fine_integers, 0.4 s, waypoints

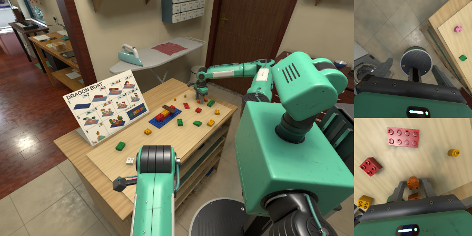R 280 -703 27, 0 1 -100, 54 -84 -1, 50. L 412 176 253, 0 0 -100, 10 -99 0, 110. Base. Camera 354 414 792, 6 -76 -65, -99 -10 3
28028,-70286,2686,-30083,-8816,-18,4968,41185,17584,25275,-31364,-1582,38,11000,0,0,0

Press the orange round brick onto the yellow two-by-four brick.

28029,-70286,2696,-30064,-8956,-34,2068,41163,17600,25278,-31405,-1478,79,11000,2,15,8
